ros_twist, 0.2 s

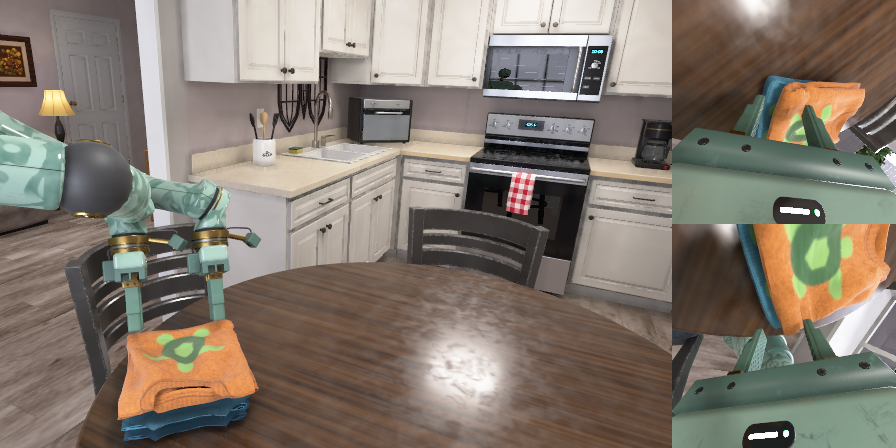R 354 0 994, 0 -43 -90, 0 -90 43, 53. L 493 -7 995, 0 -44 -90, 0 -90 44, 54. Base. Camera 410 -789 1419, 35 88 -30, 93 -36 4

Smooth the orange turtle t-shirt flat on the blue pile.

right_twist: {linear: {x: -0.002, y: 0.007, z: 0.005}, angular: {x: 0.41, y: 0.00, z: 0.00}}
right_gripper: {position: 0.057}
left_twist: {linear: {x: 0.001, y: 0.006, z: 0.006}, angular: {x: 0.44, y: -0.01, z: -0.02}}
left_gripper: {position: 0.057}
cmd_vel: {linear: {x: 0.000, y: 0.000}, angular: {z: 0.00}}
